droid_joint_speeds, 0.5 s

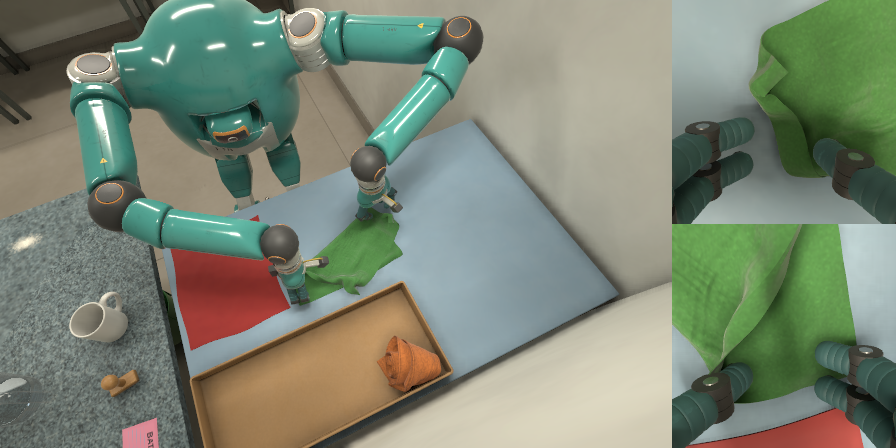R joints 112 22 -87 69 -89 77 -106, 535 67 18, 4 0 -100, 100 -5 4, 36, tips 0 -27 145, 12 26 147, -12 26 147. L joints 103 87 -90 125 -91 80 -1, 395 310 43, -8 15 -99, 46 -87 -17, 35, tips 0 26 145, 12 -26 146, -12 -26 146. Torso joints 403. Base. Camera 804 137 833, -44 7 -89, 25 97 -5

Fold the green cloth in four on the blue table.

[0.00, 0.00, 0.00, 0.00, 0.00, 0.00, 0.00, 0.70, 0.000, 0.000, 0.000, 0.000, 0.000, 0.000, 0.000, 0.000, 0.000, -0.04, 0.03, -0.01, 0.08, -0.07, -0.04, 0.05, 0.71, 0.000, 0.000, 0.000, 0.000, 0.000, 0.000, 0.000, 0.000, 0.000, 0.000, 0.000, 0.000, 0.000]
